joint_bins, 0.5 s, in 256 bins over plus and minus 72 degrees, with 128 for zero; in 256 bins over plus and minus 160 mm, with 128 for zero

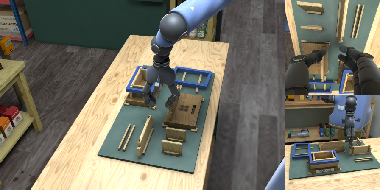R joints 128 3 -108 104 -64 29 156, 636 191 143, 6 2 -100, 80 59 6, 37, tips 0 -30 176, 15 29 178, -15 29 178. Torso joints 482. Base. Camera -163 812 993, 65 -44 -62, -60 -79 -7

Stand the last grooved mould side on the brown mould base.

113 129 138 120 143 133 133 61 128 128 128 128 128 128 128 128 128 128 128 128 128
